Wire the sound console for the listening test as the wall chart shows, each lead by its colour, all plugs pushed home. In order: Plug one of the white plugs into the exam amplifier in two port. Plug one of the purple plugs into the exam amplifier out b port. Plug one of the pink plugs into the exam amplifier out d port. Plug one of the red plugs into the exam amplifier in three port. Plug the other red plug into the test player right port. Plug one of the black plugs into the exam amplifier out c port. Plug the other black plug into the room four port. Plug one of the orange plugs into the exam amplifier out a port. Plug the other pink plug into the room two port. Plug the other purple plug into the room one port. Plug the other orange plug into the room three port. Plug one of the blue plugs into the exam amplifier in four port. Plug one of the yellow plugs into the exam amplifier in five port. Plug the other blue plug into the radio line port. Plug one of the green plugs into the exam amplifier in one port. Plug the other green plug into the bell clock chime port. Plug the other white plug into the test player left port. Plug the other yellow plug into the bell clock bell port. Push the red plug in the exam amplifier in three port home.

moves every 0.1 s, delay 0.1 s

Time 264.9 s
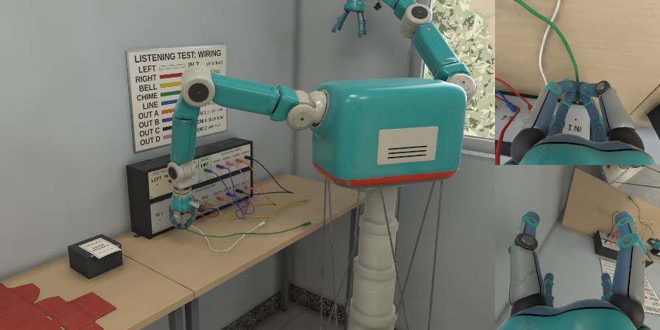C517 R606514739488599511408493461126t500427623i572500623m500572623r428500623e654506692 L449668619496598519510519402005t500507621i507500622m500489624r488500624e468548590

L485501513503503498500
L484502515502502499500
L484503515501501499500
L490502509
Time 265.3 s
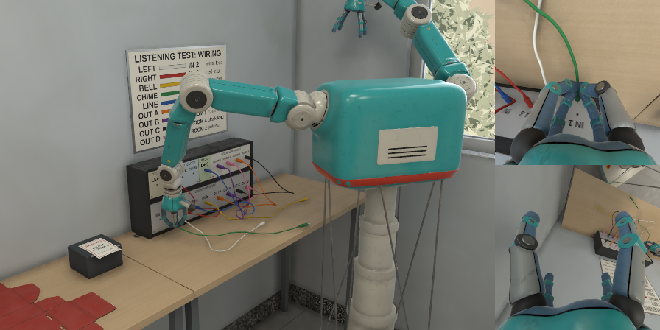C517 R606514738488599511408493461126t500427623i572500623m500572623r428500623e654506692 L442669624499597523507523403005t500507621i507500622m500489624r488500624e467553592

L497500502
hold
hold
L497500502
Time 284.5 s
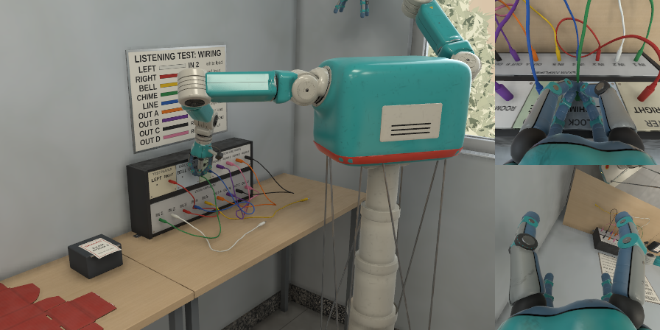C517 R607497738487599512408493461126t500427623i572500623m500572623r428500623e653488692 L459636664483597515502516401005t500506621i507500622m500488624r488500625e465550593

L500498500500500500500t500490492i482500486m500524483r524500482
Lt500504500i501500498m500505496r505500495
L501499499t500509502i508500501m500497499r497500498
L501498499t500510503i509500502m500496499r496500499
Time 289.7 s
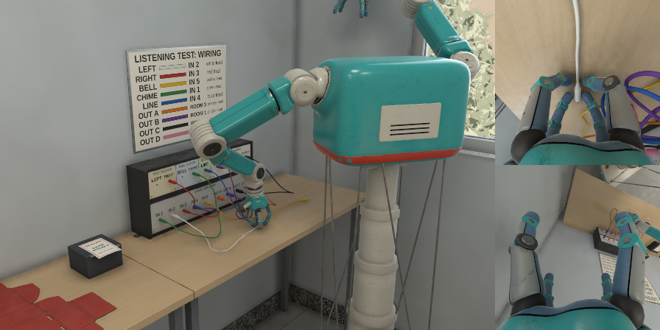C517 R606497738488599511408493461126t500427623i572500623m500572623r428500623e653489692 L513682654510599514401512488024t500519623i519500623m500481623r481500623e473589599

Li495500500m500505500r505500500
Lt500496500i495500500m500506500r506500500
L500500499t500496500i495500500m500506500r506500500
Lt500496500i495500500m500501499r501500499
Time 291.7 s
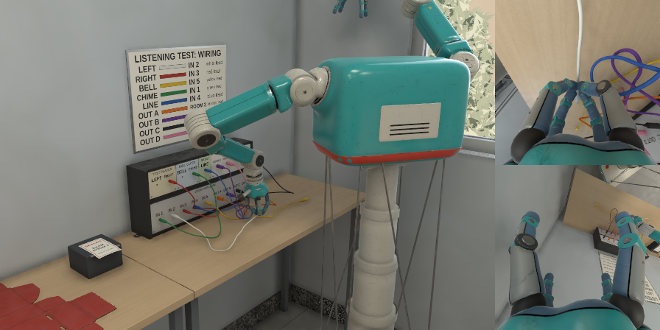C517 R606497739488599511408493461126t500427623i572500623m500572623r428500623e653489692 L513671654511598514401512488006t500508621i508500622m500489624r488500624e470581598

Lt500487491i478500484m500527481r528500481
L501498498t500486491i477500483m500528480r529500480
L505496493500498500500t500485490i476500482m500529478r530500478
L508493485500495500500i475500481m500530477r531500477
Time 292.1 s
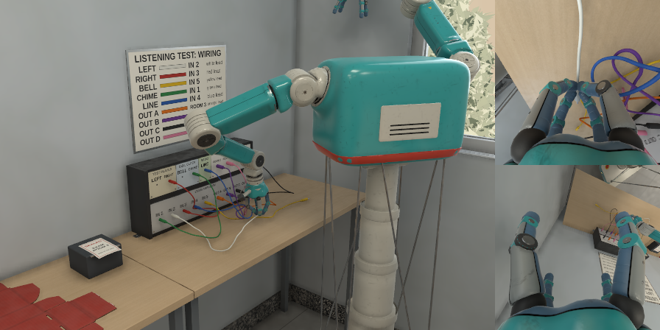C517 R606497739488599511408493461126t500427623i572500623m500572623r428500623e653489692 L513671654511598514401512488006t500508621i508500622m500489624r488500624e470581598

L504487471500488500500t500484489i474500480m500531476r532500476
L495482459499480500500
L478478457499475500500
L463476460500472500500
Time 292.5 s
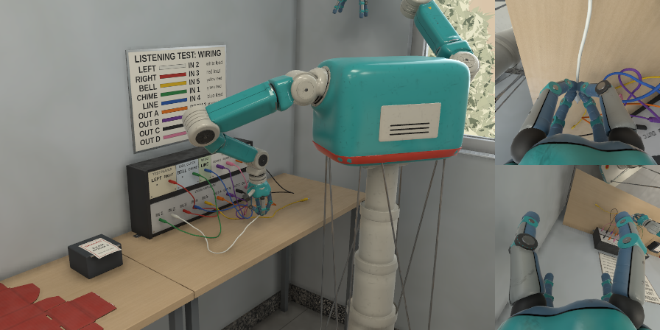C517 R606497739488599511408493461126t500427623i572500623m500572623r428500623e653489692 L514666642508599515405512471005t500507621i507500622m500489624r488500624e469575589

L455476462500470500500
L454477464500471500500
L459477469500474500500
L465477474500477500500
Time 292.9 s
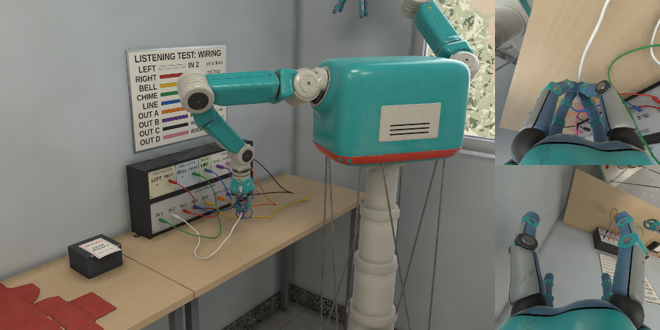C517 R606497738488599511408493461126t500427623i572500623m500572623r428500623e653489692 L497656626501599517426512434005t500507621i506500622m500489624r488500624e468547582

L468477479500479500500
L470472484499480500500e510452534
L471467488499479499500
L465467489500476500500
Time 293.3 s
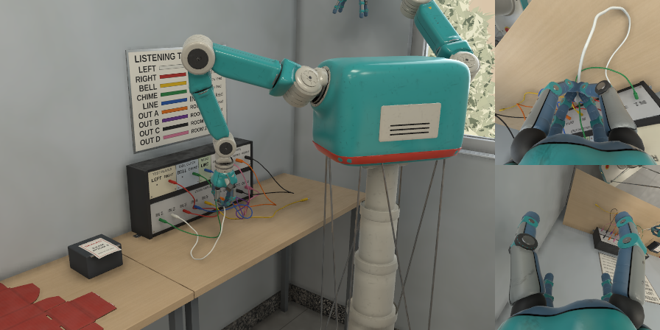C517 R606497739488599511408493461126t500427623i572500623m500572623r428500623e653489692 L482646616496599516450511414005t500507621i506500622m500489624r488500624e470524594

L456473485500470500500
L448482492500470500500
L444491508500477499500
L446497520500485500500
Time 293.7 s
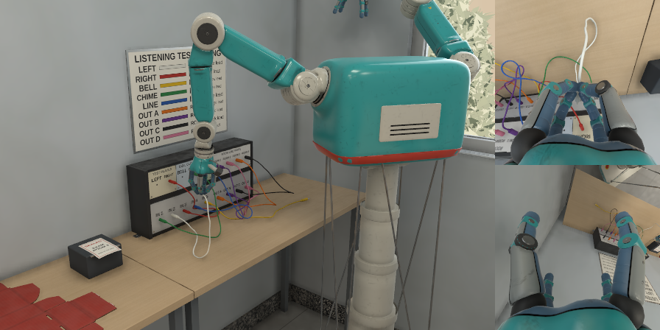C517 R606497738488599511408493461126t500427623i572500623m500572623r428500623e652489691 L464634612490599513488511401005t500507621i506500622m500489624r488500624e476511596

L452499527500490500500
L462500526500494500500
L473502520
L482504514
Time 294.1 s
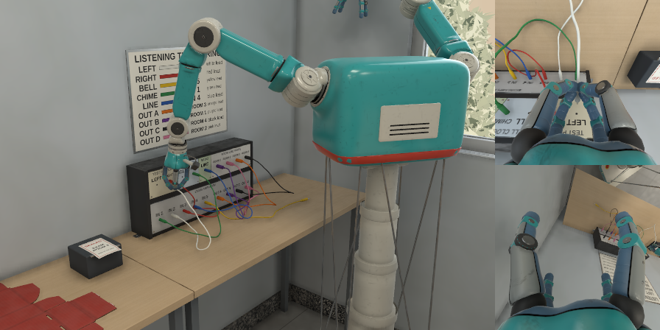C517 R606497739488599511408493461126t500427623i572500623m500572623r428500623e652489691 L443635623489599510505511401005t500507621i506500622m500489624r488500624e474515608

L489503509500500501500
L495501505
L498499501
hold
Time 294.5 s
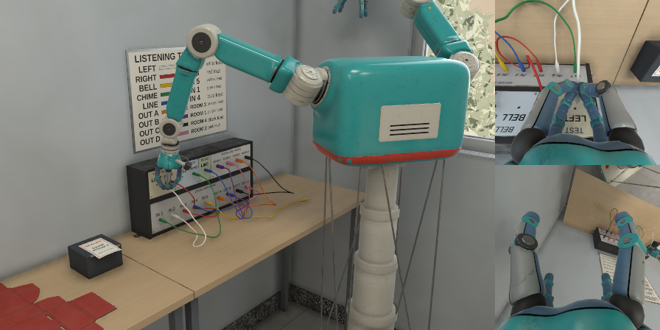C517 R606497739488599511408493461126t500427623i572500623m500572623r428500623e652489691 L438637627488599510505511401005t500507621i506500622m500489624r488500624e473518612

hold
hold
hold
L500500503502499501500
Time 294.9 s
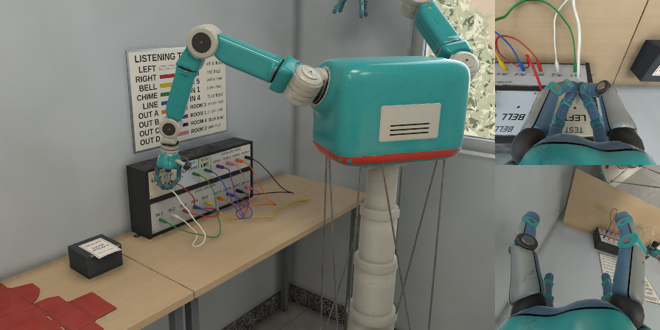C517 R606497738488599511408493461126t500427623i572500623m500572623r428500623e652489691 L437637627488599510505511401005t500507621i506500622m500489624r488500624e473518612

L498500506503499502500
L495500508502500502500
L493500508501500502500
L494499507
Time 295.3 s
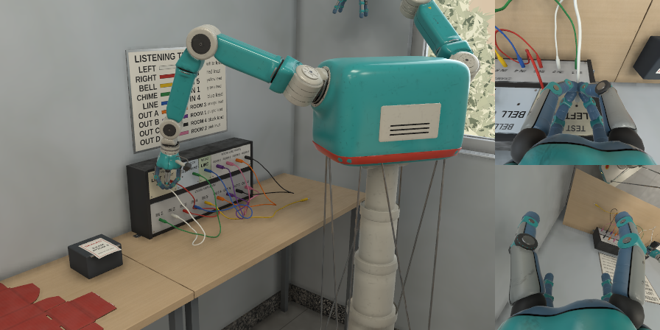C517 R606497738488599511408493461126t500427623i572500623m500572623r428500623e652489691 L436637630486598513505514401005t500507621i506500622m500489624r488500624e473519611

L495498504
L497498503501500500500t500484488i474500478m500533474r534500474
Lt500481486i471500474m500536469r536500469
Lt500479483i468500470m500538465r539500465
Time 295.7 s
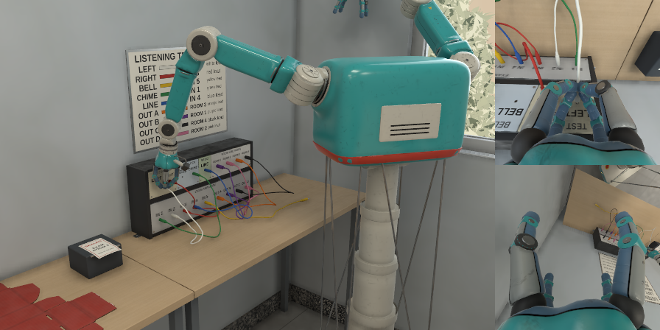C517 R606497738488599511408493461126t500427623i572500623m500572623r428500623e652489691 L435637631485598513506514401005t500507621i506500622m500489624r488500624e472520612

Lt500478482i467500468m500540463r540500463
L497499502
L496499503
L495498504
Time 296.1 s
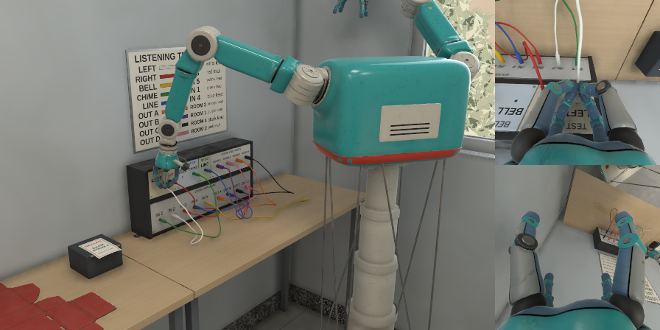C517 R606497738488599511408493461126t500427623i572500623m500572623r428500623e652489691 L435637632485598513506514401004t500507621i506500622m500489624r488500624e472520612

L493498506
L491498509
L490498509
L489498510
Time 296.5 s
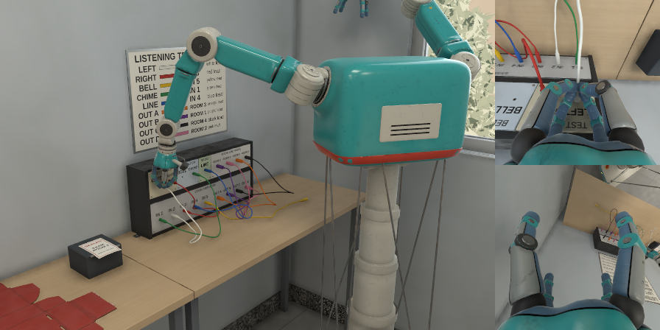C517 R607497738487599512408493461126t500427623i572500623m500572623r428500623e652489691 L434637632486598513506514401004t500507621i506500622m500489624r488500624e472521614

hold
hold
hold
hold
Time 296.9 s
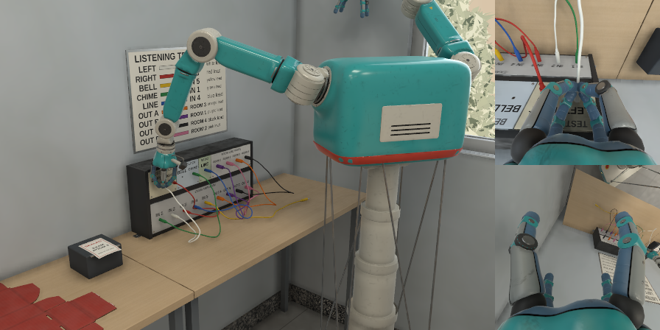C517 R607497738487599512408493461126t500427623i572500623m500572623r428500623e652489691 L433637633487598513506514401004t500507621i506500622m500489624r488500624e472521614

L496498504501500501500m500539463
L500499501501500500500t500484488i475500478m500532474r532500474
L500499500t500498498i493500494m500513491r514500491
Lt500507502i507500501m500498498r499500498
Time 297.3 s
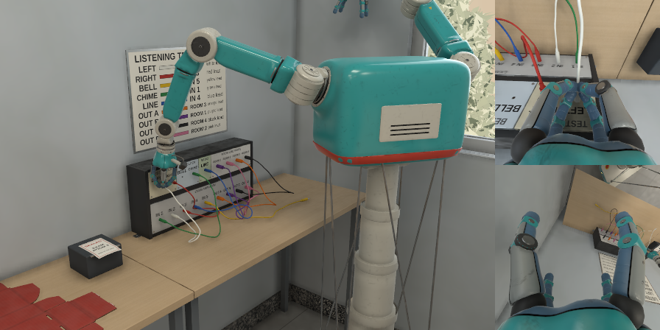C517 R606497738488599511408493461126t500427623i572500623m500572623r428500623e652489691 L433637633487598513506514401004t500507621i506500622m500489624r488500624e472521614

Lt500509503i510500502m500496499r497500499
Lt500510503i510500502m500495499r497500499
Lt500508503i507500502r497500500
Lt500502500i502500500m500498500r498500500
